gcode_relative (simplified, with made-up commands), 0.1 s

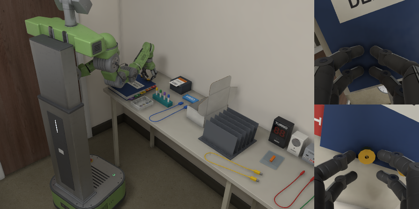R 637 -76 52, 10 2 -99, -19 98 0, 31, tips 19 -23 147, 18 24 147, -18 23 147, -18 -24 146. L 437 52 49, 12 -7 -99, -52 -85 0, 8, tips 18 12 147, 18 -12 147, -18 -12 147, -18 12 147. Base. Camera -1047 -1337 1198, 68 48 -55, 59 -81 2

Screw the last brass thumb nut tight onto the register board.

T1 G91 G1 X-0.9 Y1.9 Z-0.4 A0.0 B0.0 C8.4 S31.4
T2 G91 G1 X0.0 Y0.0 Z0.0 A0.0 B0.0 C0.0 S8.3
